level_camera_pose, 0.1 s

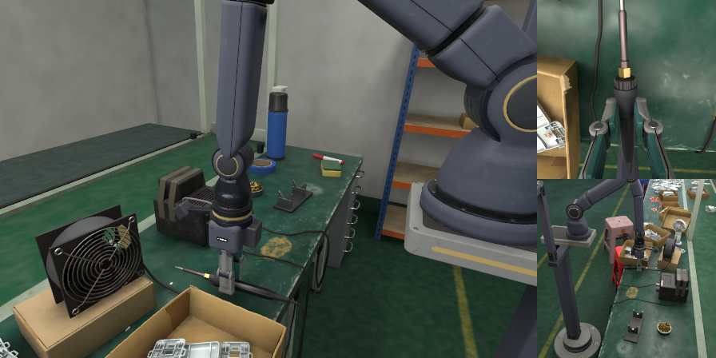R -54 379 426, -4 100 1, 30 0 95, 17. Camera 419, 1 39 92, 100 -3 0
R486595357496600501530500595017

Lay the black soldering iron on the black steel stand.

R489586359497600501536501593001
